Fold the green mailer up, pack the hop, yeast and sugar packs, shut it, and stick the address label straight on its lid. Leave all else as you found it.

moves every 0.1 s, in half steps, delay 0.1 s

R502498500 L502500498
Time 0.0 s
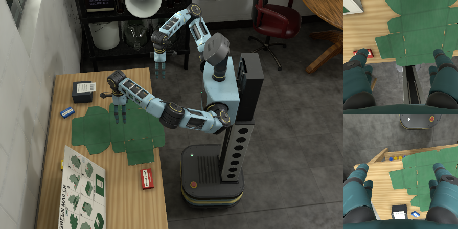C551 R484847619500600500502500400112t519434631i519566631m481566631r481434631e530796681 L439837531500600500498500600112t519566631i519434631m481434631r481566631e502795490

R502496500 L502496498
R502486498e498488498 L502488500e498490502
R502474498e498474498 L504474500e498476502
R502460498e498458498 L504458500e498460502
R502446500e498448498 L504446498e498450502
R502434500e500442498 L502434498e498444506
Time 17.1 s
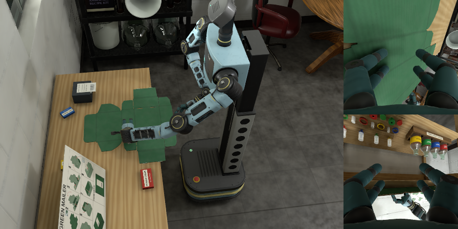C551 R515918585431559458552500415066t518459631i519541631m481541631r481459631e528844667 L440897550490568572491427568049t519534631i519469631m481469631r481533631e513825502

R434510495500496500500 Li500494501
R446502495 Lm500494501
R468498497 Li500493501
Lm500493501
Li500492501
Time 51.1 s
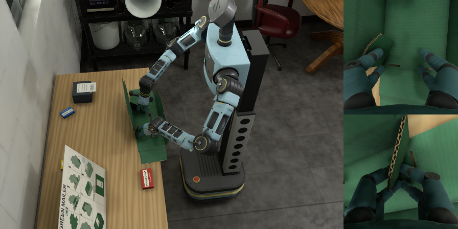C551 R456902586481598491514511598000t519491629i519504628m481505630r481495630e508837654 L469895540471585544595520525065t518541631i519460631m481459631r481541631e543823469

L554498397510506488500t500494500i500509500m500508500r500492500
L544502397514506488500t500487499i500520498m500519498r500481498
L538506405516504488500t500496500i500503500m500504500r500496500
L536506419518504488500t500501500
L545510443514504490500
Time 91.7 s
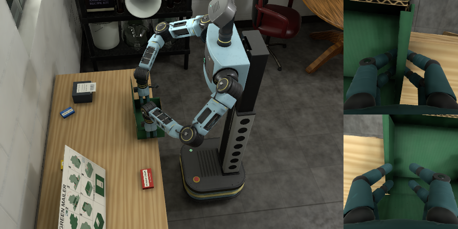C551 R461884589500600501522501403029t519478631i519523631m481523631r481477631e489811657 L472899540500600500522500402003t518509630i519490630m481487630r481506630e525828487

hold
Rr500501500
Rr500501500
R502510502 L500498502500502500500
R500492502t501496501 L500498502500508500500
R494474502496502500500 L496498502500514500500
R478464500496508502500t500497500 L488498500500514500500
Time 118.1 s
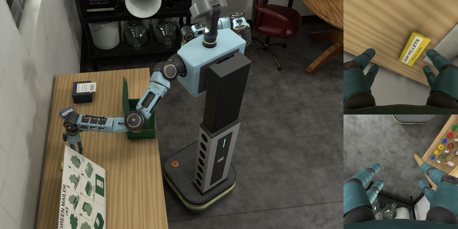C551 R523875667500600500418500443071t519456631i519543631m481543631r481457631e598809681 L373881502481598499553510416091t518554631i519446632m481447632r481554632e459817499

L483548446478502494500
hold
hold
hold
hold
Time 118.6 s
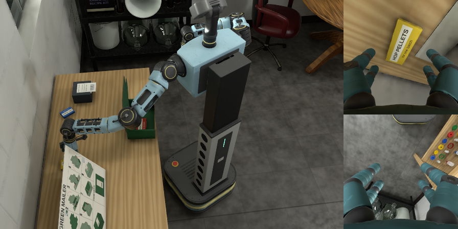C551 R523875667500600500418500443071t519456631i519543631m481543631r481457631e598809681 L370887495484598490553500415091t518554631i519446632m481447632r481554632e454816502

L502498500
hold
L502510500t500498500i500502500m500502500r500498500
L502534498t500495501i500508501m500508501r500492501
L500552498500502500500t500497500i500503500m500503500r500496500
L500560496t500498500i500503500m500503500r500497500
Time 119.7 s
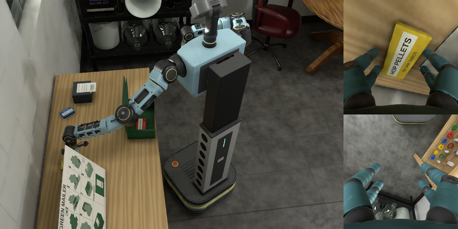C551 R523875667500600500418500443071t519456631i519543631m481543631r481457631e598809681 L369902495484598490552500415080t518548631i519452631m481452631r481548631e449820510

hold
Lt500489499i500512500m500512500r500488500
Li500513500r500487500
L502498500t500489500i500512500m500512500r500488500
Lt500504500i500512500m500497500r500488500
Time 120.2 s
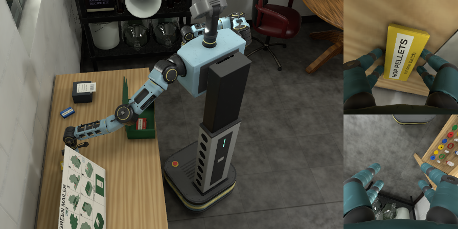C551 R523875667500600500418500443071t519456631i519543631m481543631r481457631e598809681 L369902495484598490552500415060t518538631i519462631m481461631r481537631e449820511

Lt500498500i500503500m500503500r500497500
Lt500494499i500506499m500509499r500494499
Lt500488499i500511498m500517498r500489498
Li500512498r500488498
hold
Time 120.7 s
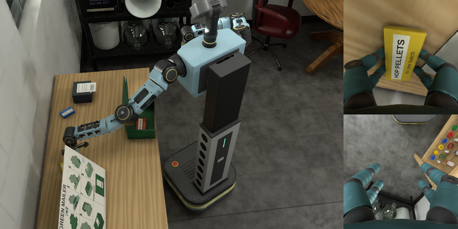C551 R523875667500600500418500443071t519456631i519543631m481543631r481457631e598809681 L369902495484598490552500415053t518536631i519467631m481463631r481533631e449820511

hold
R504484512502530500500 L504478500
R504468524504560498500e498488504 L504456500
R507456534506582498500e500482506 L508434504
R507452538508592498500 L512424510e527470451
R507450538508594498500 L518428526
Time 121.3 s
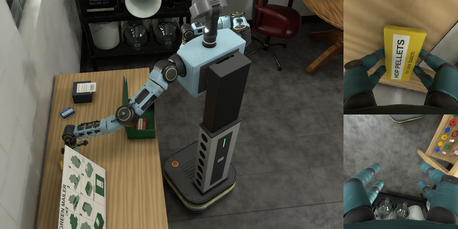C551 R524871671502600502404502470071t519456631i519543631m481543631r481457631e598807681 L369896495484598490552500415053t518536631i519467631m481463631r481533631e452818505

R505450538508594498500 L523440540
R503452538508594500500 L529452557
R503452540510594502500 L533458569
R503452540512594502500 L535464573
R505452540512594504500 L535468573
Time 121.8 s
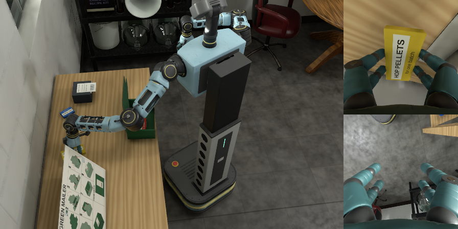C551 R524861679505600506406503535071t519456631i519543631m481543631r481457631e598805682 L374885505484598490552500415053t518536631i519467631m481463631r481533631e458816499

R503452538512592504500 L533470571
R503454538512592506500 L533470573
R501454540512592508500e494486504 L535466577
R503454540514594510500e496484504 L538466581
R503454540514594510500e496484504 L538466581
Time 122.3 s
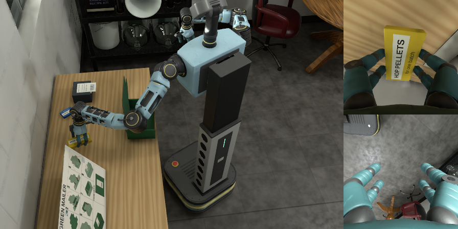C551 R524851687507599510447495585071t519456631i519543631m481543631r481457631e597802683 L381878519483598490552500415053t518536631i519467631m481463631r481533631e461816497

R503454540514592512500 L535468577
R501454540514592514500 L533468573
R501456540514590516500 L533470573
R501454540512592518500 L535468575
R501456540512592518500e496484504 L536466579
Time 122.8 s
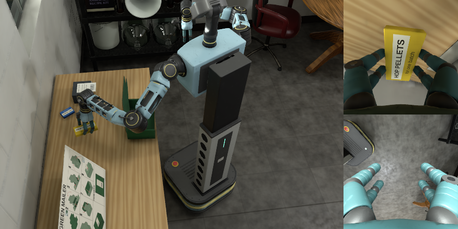C551 R524842695506599515509484598071t519456631i519543631m481543631r481457631e596800683 L388872535484598490552500415053t518536631i519467631m481463631r481533631e460816498

R501456540512592520500e498472506 L538464581e476490510
R501456540512590522500e496468506 L538466579
R501456538512590524500 L538464583
R501458538512590524500 L540464585
R501458540512590526500 L531472565
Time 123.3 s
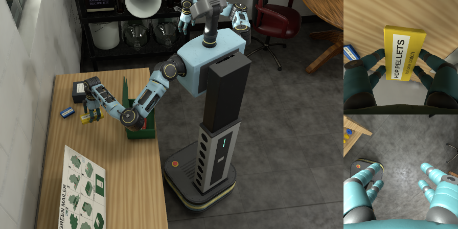C551 R524833703503598520568483572071t519456631i519543631m481543631r481457631e596796684 L395866551484598490552500415053t518536631i519467631m481463631r481533631e455814500

R499458540511590528500 L519482538
R499458540511590532500
R501460536511586532500
R502470526508562524500
hold
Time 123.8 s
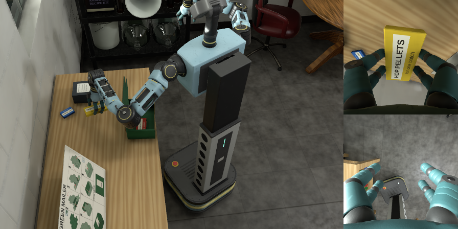C551 R523825711498596527598497518071t519456631i519543631m481543631r481457631e596795684 L398863558484598490552500415053t518536631i519467631m481463631r481533631e453813502

hold
hold
R502500500500502500500
hold
hold
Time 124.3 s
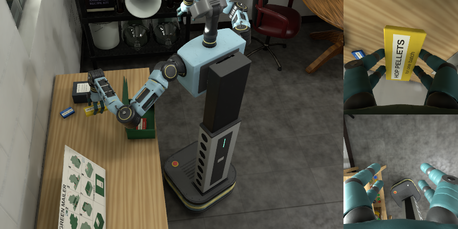C551 R523824713498596528600500508071t519456631i519543631m481543631r481457631e596795684 L398863558484598490552500415053t518536631i519467631m481463631r481533631e453813502

hold
B500500501
B500499505
B500498510
B500497515
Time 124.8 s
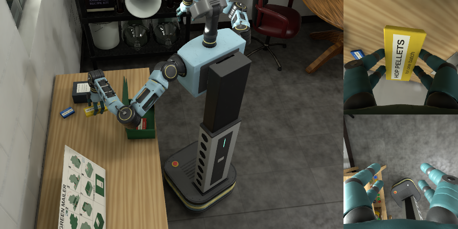C551 R521824712498596528600500509071t519456631i519543631m481543631r481457631e594795685 L398863556484598490553500415053t518536631i519467631m481463631r481533631e454813501

B500496520
B500495525
B500494530
B500493535
B500492540
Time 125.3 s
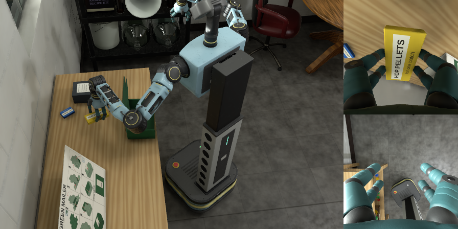C551 R509824710495596528598500519071t519456631i519543631m481543631r481457631e585795690 L403863542485598488561500421053t518536631i519467631m481463631r481533631e463813493

B500491545
B500491549
B500490553
B501489557
B501488561
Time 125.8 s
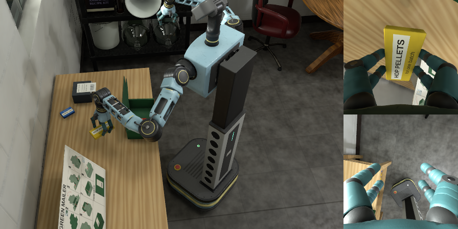C551 R487824703490596526593500537071t519456631i519543631m481543631r481457631e565795697 L414863517488598486575500434053t518536631i519467631m481463631r481533631e483813480

B501487565
B500487568
R504498500 B500486571
B501486574
B501485577
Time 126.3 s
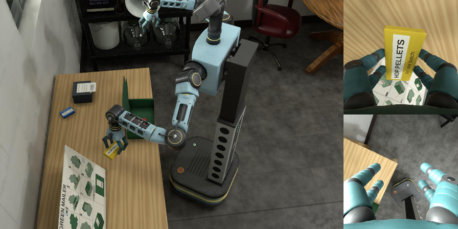C551 R460824686483596523580500560071t519456631i519543631m481543631r481457631e537795701 L438863488492598483590500456053t518536631i519467631m481463631r481533631e514814470

B501485579
B501484581
B501484583
B501484585
B501484586
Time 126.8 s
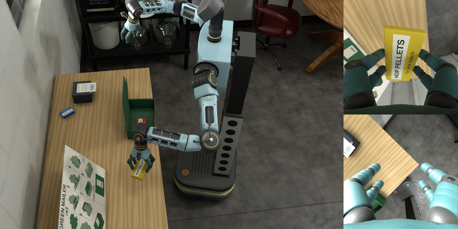C551 R435824658477596517558500581071t519456631i519543631m481543631r481457631e503795695 L474863462497598481599500485053t518536631i519467631m481463631r481533631e552813469

B501483586
B500483586
B501483587
B501483587
B501483586
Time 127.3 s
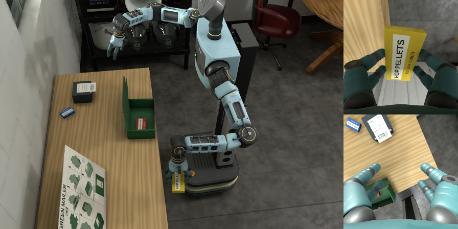C551 R419824621473596508529500596071t519456631i519543631m481543631r481457631e471795679 L519863449503598482598500518053t518536631i519467631m481463631r481533631e591813480

B501484585
B501484585
B501484584
B501484582
B501485579
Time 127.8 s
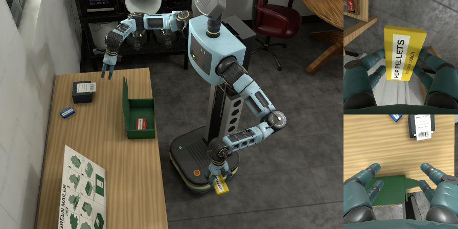C551 R416824582472596499497500600071t519456631i519543631m481543631r481457631e447795653 L565863450509598484588500548053t518536631i519467631m481463631r481533631e623813502

B501485577
B500486574
B500486572
B501487569
B501487566
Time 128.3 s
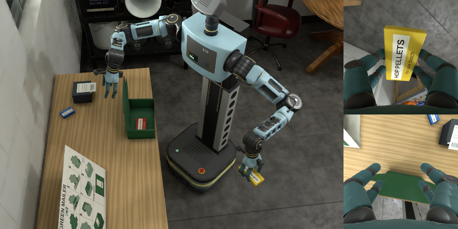C551 R423824549473596491470500595071t519456631i519543631m481543631r481457631e434795626 L603863463513598487571500570053t518536631i519467631m481463631r481533631e644814529

B500488562
B500489558
B500489554
B500490549
B500491545
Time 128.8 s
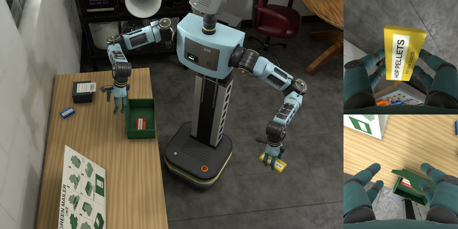C551 R435824525475596486450500587071t519456631i519543631m481543631r481457631e429795603 L628863480516598490555500584053t518536631i519467631m481463631r481533631e655814553

B501492541
B500493537
B500494531
B500495526
B500496521
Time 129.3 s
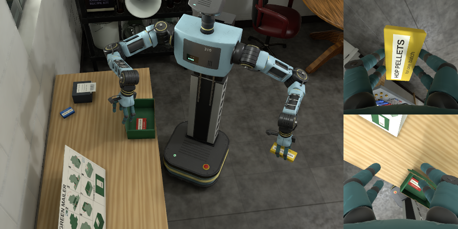C551 R444824512477596483439500579071t519456631i519543631m481543631r481457631e428795589 L642863492517598492543500590053t518536631i519467631m481463631r481533631e659813569

B500497517
B500498511
B500499506
hold
hold
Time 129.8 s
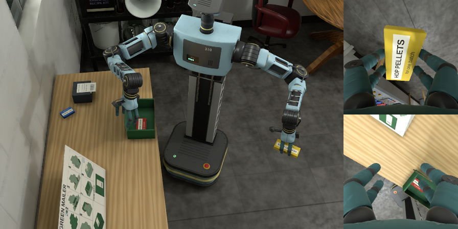C551 R447824509478596482436500577071t519456631i519543631m481543631r481457631e428795585 L646863496517598493540500592053t518536631i519467631m481463631r481533631e660813574

hold
R472524517498494500500
R445548529494490498500
R417572544492486498500
R407580550492482498500
R411576550492482498500
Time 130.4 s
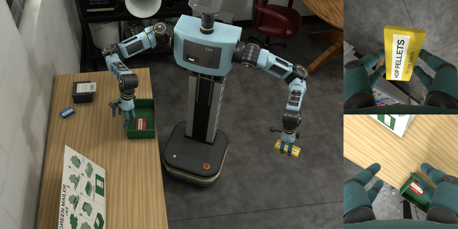C551 R439832513480595478432503573071t519456631i519543631m481543631r481457631e423799597 L646863496517598493540500592053t518536631i519467631m481463631r481533631e660813573

R421568544492484500500
R423568541494486500500
R423570541494486502500
R423570543494486502500
R425566543494486502500
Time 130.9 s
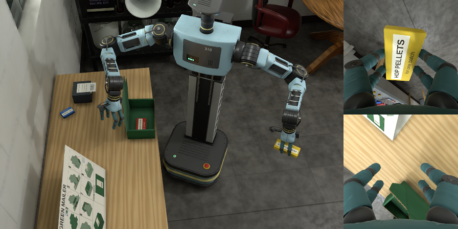C551 R422847521483594472424506565071t519456631i519543631m481543631r481457631e419799614 L646863496517598493540500592053t518536631i519467631m481463631r481533631e660813573

R427562543496486504500
R429558541496488504500
R427560541498488504500
R427562543498488504500
R427560543498488506500
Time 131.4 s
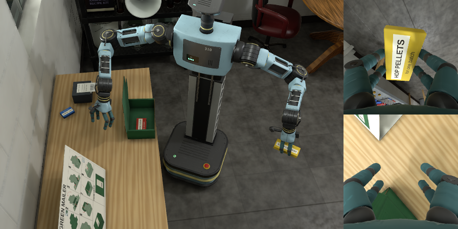C551 R408859529484593468419506558071t519456631i519543631m481543631r481457631e418798624 L646863496517598493540500592053t518536631i519467631m481463631r481533631e660813573

R433556541498488506500
R435552541498490506500
R437550541498490508500
R433550545500492508500
R433550545500492508500
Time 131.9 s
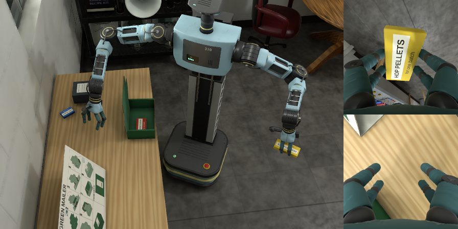C551 R394871537483592466414503551071t519456631i519543631m481543631r481457631e419797628 L646863496517598493540500592053t518536631i519467631m481463631r481533631e660813573

R433548547500494508500
R435546547500496508500
R437542547500498508500
R439538545500498508500
R441534547500500508500
